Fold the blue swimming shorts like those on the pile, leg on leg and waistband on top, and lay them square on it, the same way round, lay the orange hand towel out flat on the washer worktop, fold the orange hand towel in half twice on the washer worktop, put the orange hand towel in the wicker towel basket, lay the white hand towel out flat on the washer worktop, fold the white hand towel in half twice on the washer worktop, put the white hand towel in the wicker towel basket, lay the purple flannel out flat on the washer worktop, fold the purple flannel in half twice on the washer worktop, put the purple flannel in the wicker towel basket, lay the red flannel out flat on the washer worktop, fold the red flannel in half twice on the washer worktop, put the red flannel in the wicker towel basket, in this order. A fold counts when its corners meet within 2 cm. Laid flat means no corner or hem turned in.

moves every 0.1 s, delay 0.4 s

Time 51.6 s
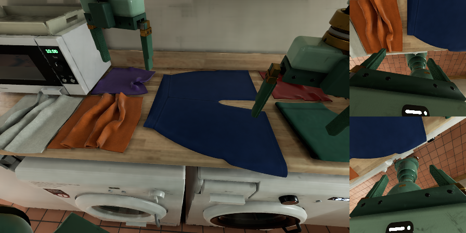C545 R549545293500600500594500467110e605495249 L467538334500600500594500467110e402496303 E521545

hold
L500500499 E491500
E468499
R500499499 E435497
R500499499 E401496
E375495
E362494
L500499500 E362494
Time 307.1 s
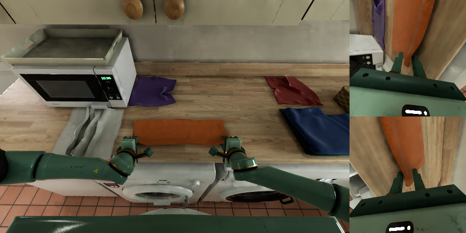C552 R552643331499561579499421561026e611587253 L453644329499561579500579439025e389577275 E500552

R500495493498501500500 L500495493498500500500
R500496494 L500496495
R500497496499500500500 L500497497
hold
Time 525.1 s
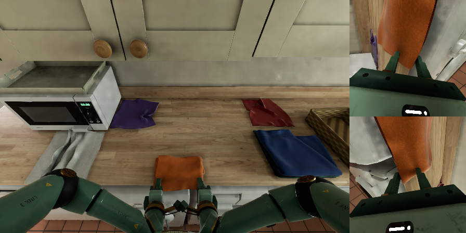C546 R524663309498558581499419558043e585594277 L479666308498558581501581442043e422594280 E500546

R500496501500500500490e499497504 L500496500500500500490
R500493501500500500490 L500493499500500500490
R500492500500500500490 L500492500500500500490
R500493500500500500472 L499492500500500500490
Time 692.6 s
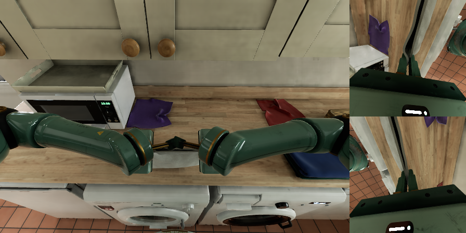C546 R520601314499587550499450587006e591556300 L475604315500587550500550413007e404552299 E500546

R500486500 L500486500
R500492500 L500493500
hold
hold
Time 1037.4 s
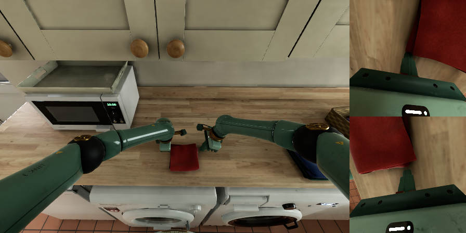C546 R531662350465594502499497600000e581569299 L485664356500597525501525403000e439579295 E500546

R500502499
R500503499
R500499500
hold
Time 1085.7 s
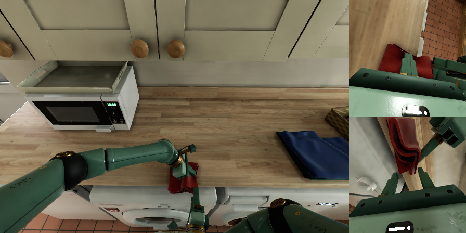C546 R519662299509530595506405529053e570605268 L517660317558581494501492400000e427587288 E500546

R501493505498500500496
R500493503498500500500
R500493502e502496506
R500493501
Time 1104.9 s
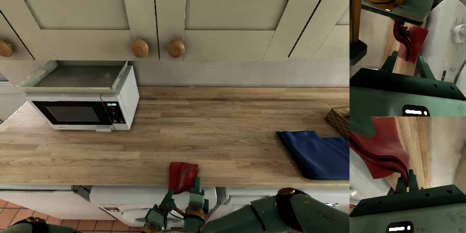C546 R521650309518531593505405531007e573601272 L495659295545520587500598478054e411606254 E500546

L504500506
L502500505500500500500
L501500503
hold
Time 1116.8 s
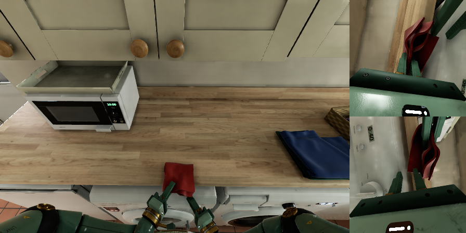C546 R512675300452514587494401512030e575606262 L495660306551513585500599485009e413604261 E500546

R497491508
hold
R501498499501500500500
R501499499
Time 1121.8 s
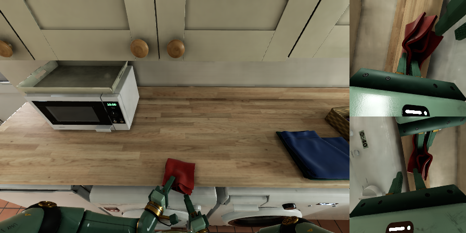C546 R509670298469515594495401514029e572609257 L495660312547517587500598481009e414604262 E500546

R497499508501501500500
R497498508500501500500
R498498507500501500503
R499498507500501500500
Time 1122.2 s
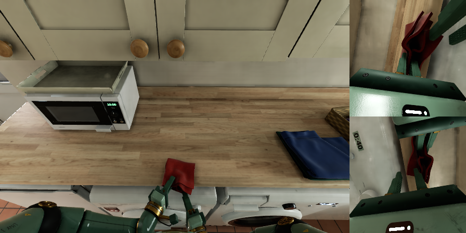C546 R508670301471513595496401513032e570609257 L495660312547517587500598481009e414604262 E500546

R498499506500501500500
R498499504500501500500
R499499503
hold
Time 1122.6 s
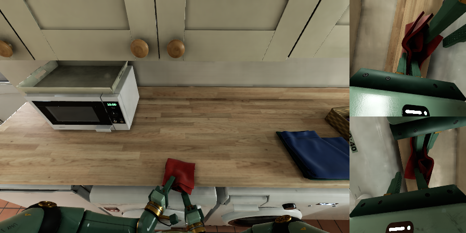C546 R507669304472513595496401512035e569609258 L495660312547517587500598481009e414604262 E500546

hold
hold
hold
R502500500500500500497
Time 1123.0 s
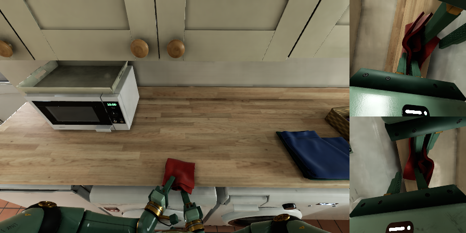C546 R506669305473513596496401512035e568609259 L495660312547517587500598481009e414604262 E500546

R504499500
R504499499500500500497
R504498498500500500494
R503497497
R501496496500500500497
R500496495
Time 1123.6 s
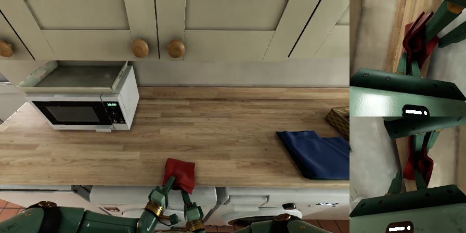C546 R507669305473513596496401512029e569608259 L495660312547517587500598481009e414604262 E500546

R501496496500500500496
R501496496
R500496497500500500497
R500496497
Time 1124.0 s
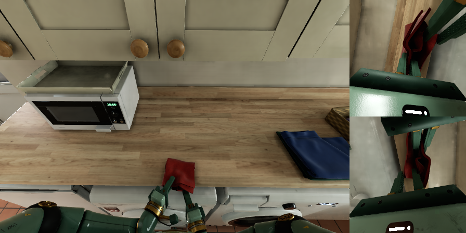C546 R508667304473513595497401513023e571608258 L495660312547517587500598481009e414604262 E500546

R500496498
R500497498
R500498499
hold
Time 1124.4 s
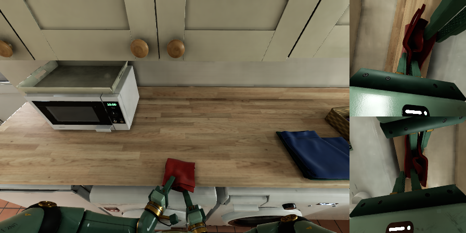C546 R508666302473513595496401513016e573608258 L495660312547517587500598481009e414604262 E500546

R500499500
hold
hold
R500500500500500500494
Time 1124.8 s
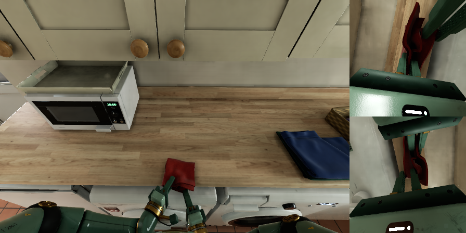C546 R508665302473513595496401513016e574608258 L495660312547517587500598481009e414604262 E500546

R500501500500500500492
R500502500
R500502500500500500495
hold
R500501500
hold
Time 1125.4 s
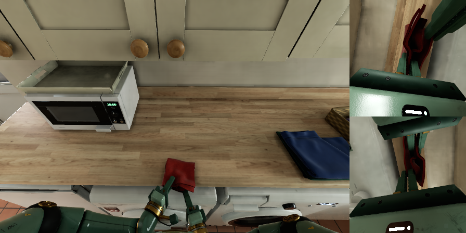C546 R508665302473513595496401513006e573608258 L495660312547517587500598481009e414604262 E500546

hold
hold
hold
hold
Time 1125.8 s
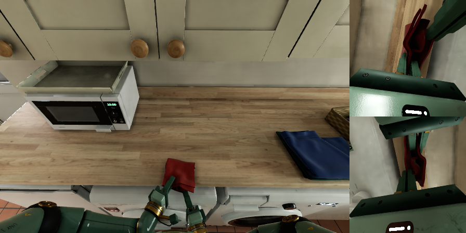C546 R508666302473513595496401513003e573608258 L495660312547517587500598481009e414604262 E500546

R500500500 L500498500
R501502500 L500496500499500500500
R502503499500499500500 L500494500
R502503499500498500500 L499493500499500500500
R502502500500498500500 L499493501e496496505
R502501501501498500500 L499493501499500500500
R503501501501497500500e502497507 L499493500
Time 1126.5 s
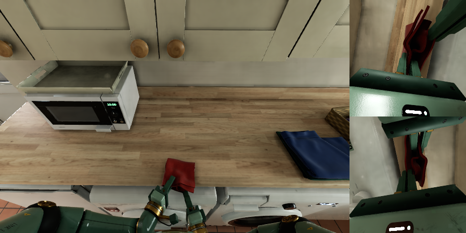C546 R509666302473513595496401513003e573608258 L495659312547517587500598481009e413603262 E500546

R503501501500496500500 L498492500498500499500
R502499501500496500500 L497492500
R503499501500496500500 L496493499498500500500
R503499501500496500500 L496494498498500500500
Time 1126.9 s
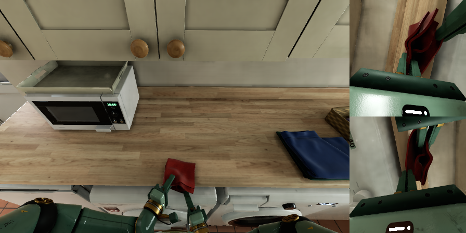C546 R509667302470513595496401512003e574608259 L494656312547518587500598479009e411602264 E500546

R503499502500495500500 L496494498
R503499503500495500500 L497497499499500500500
R503499503500495500500 L497498499
R504498503500495500500 L497499498
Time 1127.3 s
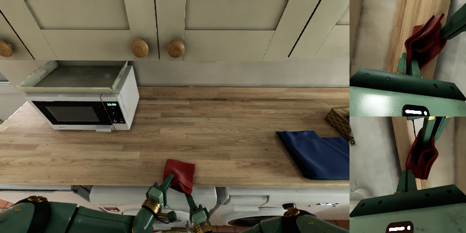C546 R511667302464513593495401512003e576606262 L493653312547520586500597477009e408600264 E500546

R504498502500495499500 L497500497
R504499503500495499500 L497500497
R504499503500496500500 L497500498
R504499503500497500500 L497500499
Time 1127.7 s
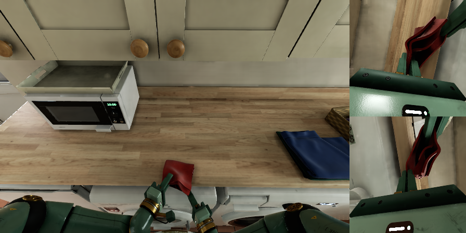C546 R511666304457513590495401512003e579604265 L492652311547521586500597476009e406599264 E500546

R503499502500498499500 L497500499
hold
hold
R503501500
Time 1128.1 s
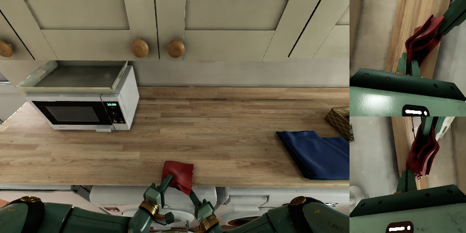C546 R512665305451512586494401511003e581601268 L492652310547521586501597476009e406599264 E500546

hold
L498499500
hold
L498501499
R503501501 L498503499501501500500
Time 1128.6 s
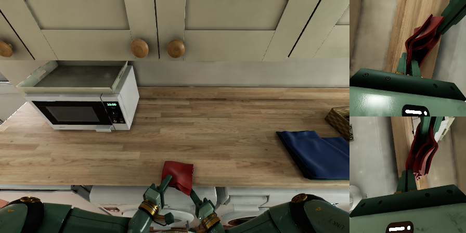C546 R512665305449513585494401511003e581601269 L491652310547521586501597476009e406599263 E500546

L499505498502502500500
R503501501499502499500 L500506498502503500500
R503500500 L500506497502503500500
R503500500500502499500 L500506497502503500500
R502500501 L500507497502503500500
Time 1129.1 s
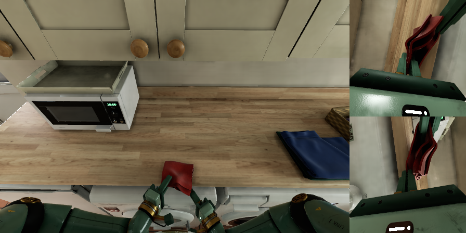C546 R512665305450513585494401511003e581601269 L492653309548520585501597477009e406600263 E500546

R502499501500502500500 L500507498503503500500
L499507498503503500500
L499507497502503500500
R500499499500501500500 L499506497502503500500
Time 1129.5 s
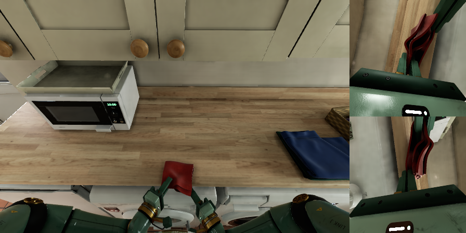C546 R513665305451514586493401512003e582601268 L492656308552517584501598480009e407600263 E500546

L500505498502503500500
L500504499
L500503500500501500500
L500501499
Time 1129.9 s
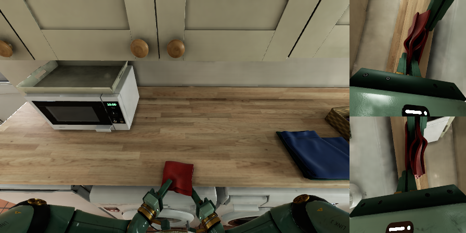C546 R513665305453514587494401512003e582601268 L492659307556513582500599484009e409601263 E500546

hold
hold
hold
R500501499501501500510
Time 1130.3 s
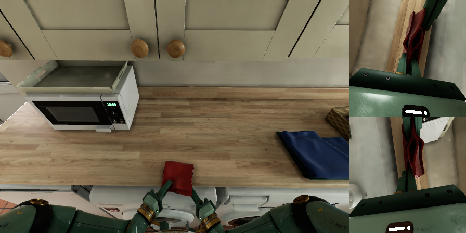C546 R513665305453514587494401512003e582601268 L492660307558512581500599485009e410601263 E500546

R500503498501501500516
R500504495501501500500
R500503493501501500504
R500502492500501500500
R500502491499501500500
R500501491
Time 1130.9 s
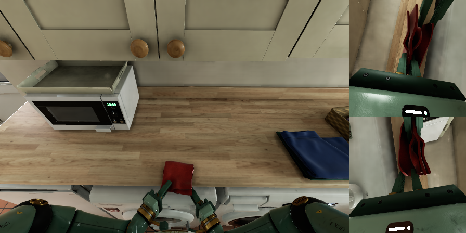C546 R513666305454513588494401511019e581602266 L492660307558513581500599485009e409601263 E500546

R500501491499501500505
R501501491
R501501490499500499500
R501501491
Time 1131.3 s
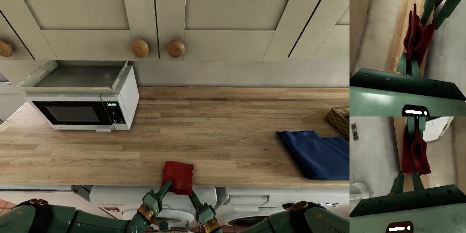C546 R513667301455513588494401512023e581604264 L492660307558513581500599485009e409601263 E500546

R501501491499500499500
R501502491
R501502491498500499500e500500500
R501501492
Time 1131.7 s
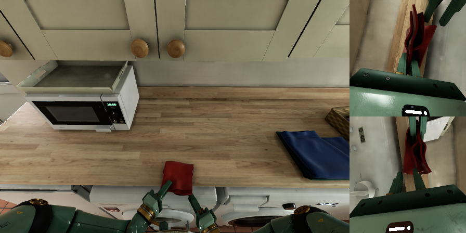C546 R514667297456515588493401513028e582604262 L492660307558513581500599485009e409601263 E500546

R501501494499500500503
R501501495499500500500
R501500497
hold
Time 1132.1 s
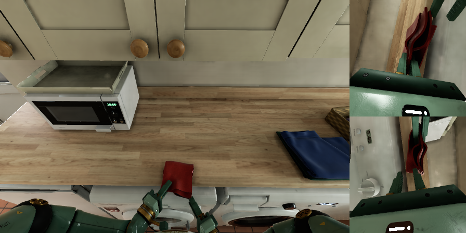C546 R514668294456517588492401515028e582604261 L492660307558513581500599485009e409601263 E500546

R500500499
hold
hold
hold
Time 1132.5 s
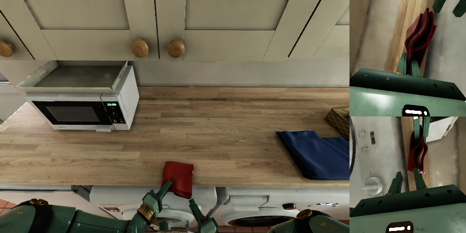C546 R515668292456518588492402516031e582604260 L492660307558513581500599485009e409601263 E500546

hold
hold
hold
hold
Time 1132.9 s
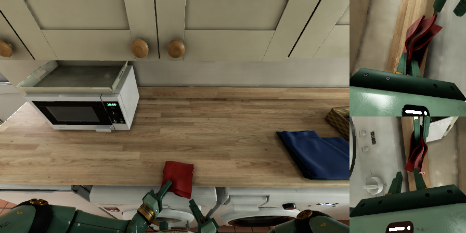C546 R515669292456518588492402516031e582605260 L492660307558513581500599485009e409601263 E500546

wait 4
R502497500500499500500
R503495500501498500497
R505494500502497501500
R505493499502497501500
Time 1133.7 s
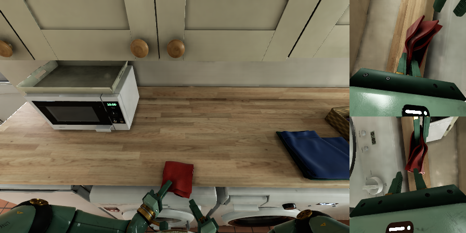C546 R515668292456518588492402516031e582605260 L492660307558513581500599485009e409601263 E500546

R505492500503497501500
R503491502503497502500
R502492503503496502500
R502492504503496501497
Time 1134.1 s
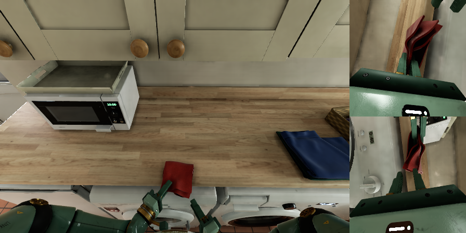C546 R516666291453516587492401514028e585603262 L492660307558513581500599485009e409601263 E500546

R501492505503496502500
R499493506503496502500
R498495506502497501500
R498496507502498501500
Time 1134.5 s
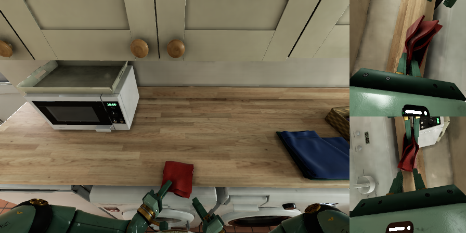C546 R518663293448511585493401509025e588601264 L492660307558513581500599485009e409601263 E500546

R497497507501498501500
R495498507
R494499507
R494499508
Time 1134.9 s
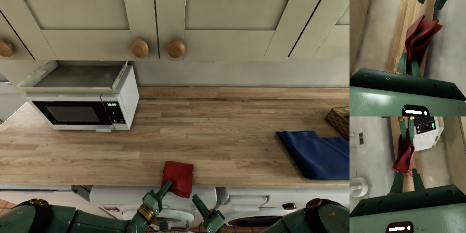C546 R517660295444507582495400506025e588599266 L492660307558513581500599485009e409601263 E500546

R494498507
R495497506500500500497
R496496506
R497496505
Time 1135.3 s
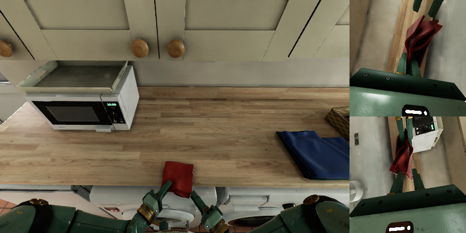C546 R515660299443507582496400505025e587599268 L492660307558513581500599485009e409601263 E500546

R498497504
R499498502
R499499501
hold
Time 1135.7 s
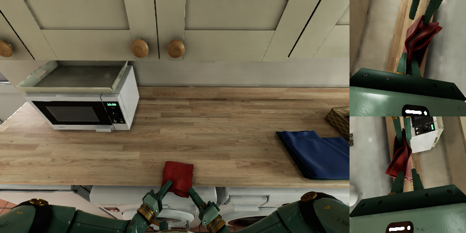C546 R513658301443507582496400505022e586598269 L492660307558513581500599485009e409601263 E500546

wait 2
R500500500500500500492
R500501500500500500487
R500502499
R500502499500500500495
